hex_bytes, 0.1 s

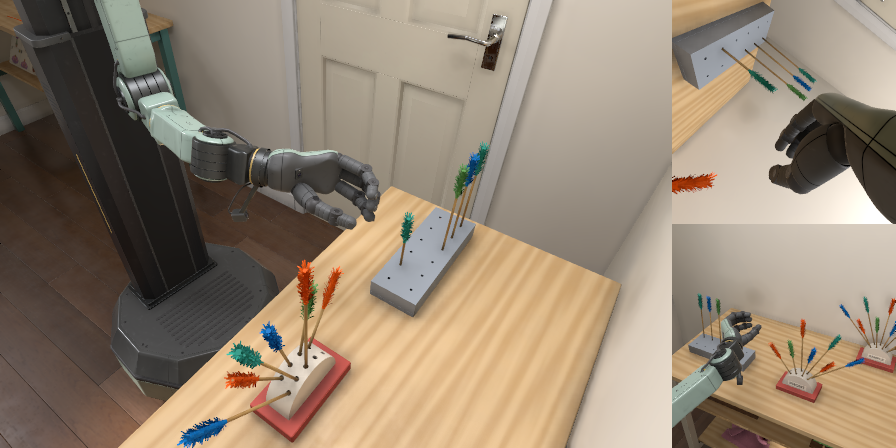R 37 481 546, 65 8 -76, 76 6 65, 23, tips 19 35 149, 27 77 150, 5 78 150, -16 78 145. Base. Camera 1492, 0 68 74, 100 -1 0

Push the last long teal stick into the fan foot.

8129217EA77E7F5816CCE800800800800800800800800800800800800800800800
